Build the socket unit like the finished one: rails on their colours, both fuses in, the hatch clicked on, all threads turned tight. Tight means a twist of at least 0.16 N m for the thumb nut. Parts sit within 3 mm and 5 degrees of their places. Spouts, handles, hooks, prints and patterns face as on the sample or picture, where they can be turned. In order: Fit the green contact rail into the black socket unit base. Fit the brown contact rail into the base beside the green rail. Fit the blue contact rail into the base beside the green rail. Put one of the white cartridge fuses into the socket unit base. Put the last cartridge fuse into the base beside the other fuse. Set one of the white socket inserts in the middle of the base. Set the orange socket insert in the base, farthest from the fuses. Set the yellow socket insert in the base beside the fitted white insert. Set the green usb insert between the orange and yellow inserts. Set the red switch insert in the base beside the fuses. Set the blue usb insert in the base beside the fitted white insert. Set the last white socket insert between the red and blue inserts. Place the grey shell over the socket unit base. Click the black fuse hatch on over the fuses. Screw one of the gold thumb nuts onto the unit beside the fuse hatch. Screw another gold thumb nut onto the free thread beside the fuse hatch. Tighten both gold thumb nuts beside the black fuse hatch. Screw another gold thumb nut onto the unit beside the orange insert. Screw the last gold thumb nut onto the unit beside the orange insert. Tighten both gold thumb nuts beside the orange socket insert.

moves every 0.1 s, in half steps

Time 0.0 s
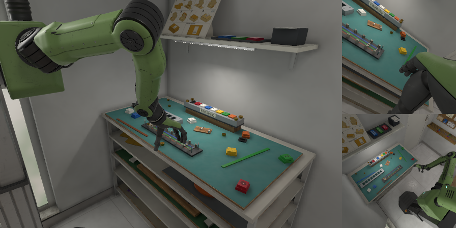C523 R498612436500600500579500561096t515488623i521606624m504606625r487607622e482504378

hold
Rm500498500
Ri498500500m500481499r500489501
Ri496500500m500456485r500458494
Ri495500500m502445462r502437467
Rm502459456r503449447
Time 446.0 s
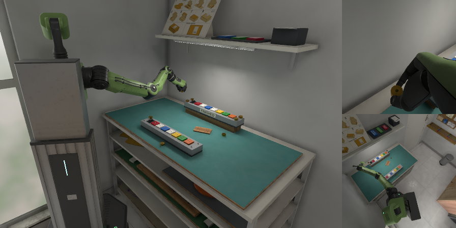C523 R529629662515589542596497471010t515530624i515563625m506545563r490542556e468605582

R501498496 B466502431
B464502428
B462503424
B461503421
B461503421
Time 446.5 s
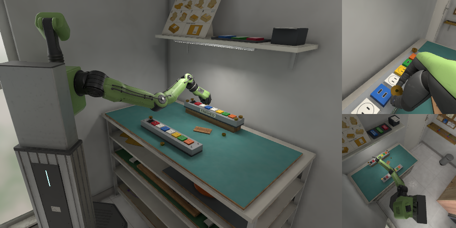C523 R565629590527589536584497445010t515530624i515563625m506545563r490542556e484605530

B462503423
R498498500 B463503424
B465503429
B467502434
B470502441
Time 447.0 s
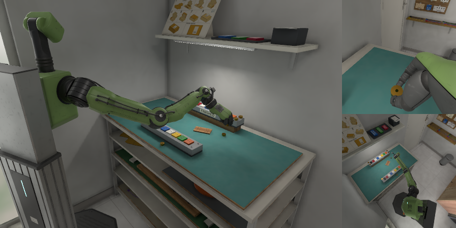C523 R579629511536589527565497424010t515530624i515563625m506545563r490542556e484605477

R496498503 B474502447
B478502455
B482501465
R499500504 B487501475
B492501484
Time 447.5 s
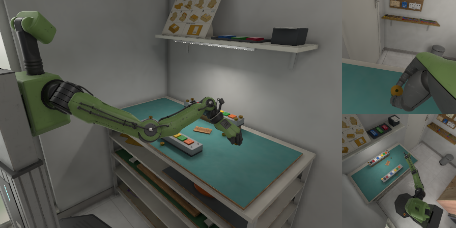C523 R576628467540589522552498415010t515530624i515563625m506545563r490542556e478605448

R499500506
B496501504
B489501516
B480500531
R493496497 B472500545
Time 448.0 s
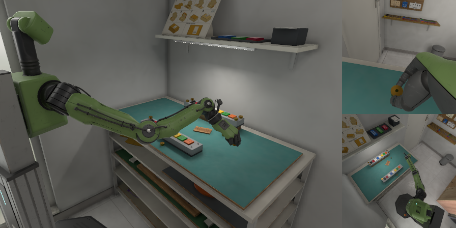C523 R573629470539589523555498416010t515530624i515563625m506545563r490542556e475605447

R494496501 B465499557
B459498567
R498498502 B454497575
R498498500 B452497578
B450496581
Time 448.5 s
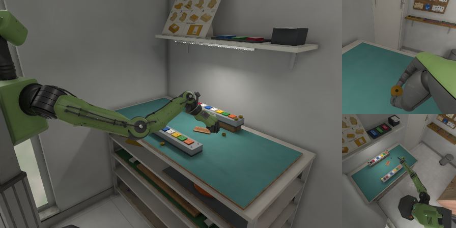C523 R553629501532589532573498432010t515530624i515563625m506545563r490542556e464605456

R500500500500500500500 B449496581
B450496578
B453496573
B457496568
B463497558
